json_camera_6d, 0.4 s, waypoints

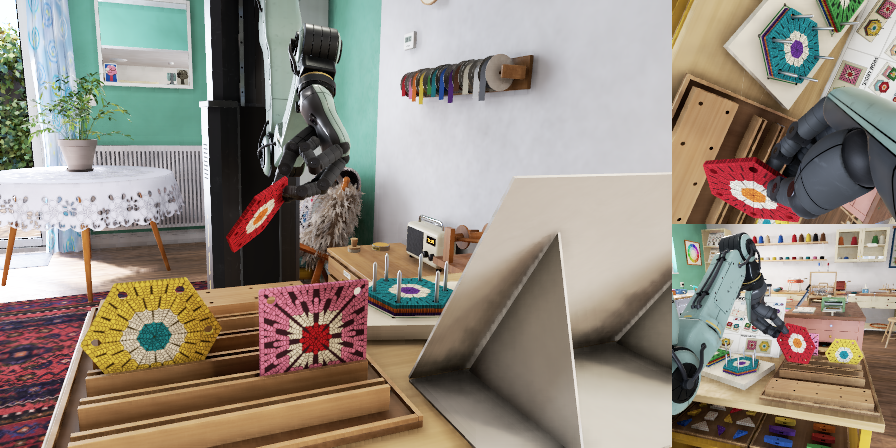R -76 -58 751, -61 72 -33, 79 60 -14, 1, tips 20 45 148, 31 65 150, 8 66 150, -13 51 68. Camera 304, 2 -98 -20
{"arm": {"position": [-0.076, -0.058, 0.751], "rotation": [-0.096, 0.352, 0.931, 0.788, 0.598, -0.145], "gripper": 0.001, "thumb": [0.020, 0.045, 0.148], "index": [0.031, 0.065, 0.150], "middle": [0.008, 0.066, 0.150], "ring": [-0.013, 0.051, 0.068]}}

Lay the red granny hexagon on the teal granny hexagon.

{"arm": {"position": [-0.012, -0.049, 0.782], "rotation": [-0.588, 0.324, 0.741, 0.617, 0.772, 0.152], "gripper": 0.000, "thumb": [0.020, 0.056, 0.145], "index": [0.029, 0.058, 0.148], "middle": [0.008, 0.060, 0.147], "ring": [-0.013, 0.051, 0.068]}}
